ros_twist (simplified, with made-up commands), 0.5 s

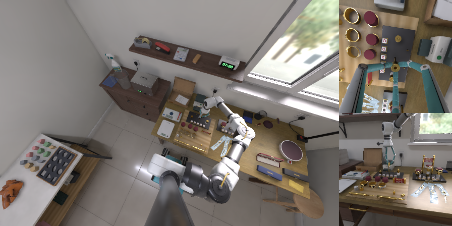R 614 -109 136, 1 0 -100, 93 -37 1, 18, tips 0 -16 198, 13 8 199, -13 8 199. Base. Camera 34 16 1257, 39 17 -91, 38 -92 0

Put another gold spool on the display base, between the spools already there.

twist: {linear: {x: 0.001, y: -0.001, z: -0.014}, angular: {x: 0.00, y: 0.00, z: 0.00}}
gripper: {position: 0.004}
thumb: {thumb_x: 0.000, thumb_y: -0.002, thumb_z: 0.003}
index: {index_x: 0.002, index_y: -0.004, index_z: 0.000}
middle: {middle_x: 0.000, middle_y: 0.000, middle_z: 0.000}
cmd_vel: {linear: {x: 0.000, y: 0.000}, angular: {z: 0.000}}
